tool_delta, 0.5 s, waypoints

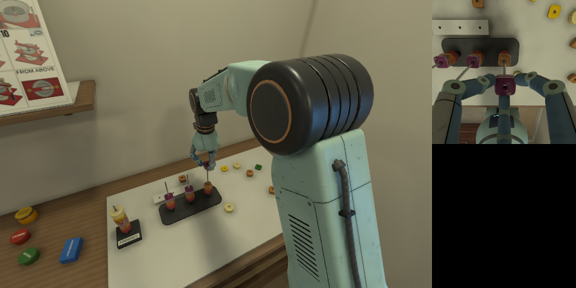R -33 474 494, 0 100 0, 100 0 -7, 29, tips 0 -22 146, 21 13 146, -18 11 146. Base. Camera 695, 0 61 79, 100 0 0

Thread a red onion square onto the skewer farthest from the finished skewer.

R501500578500500500485t500508496i488493495m510495496 B500500500
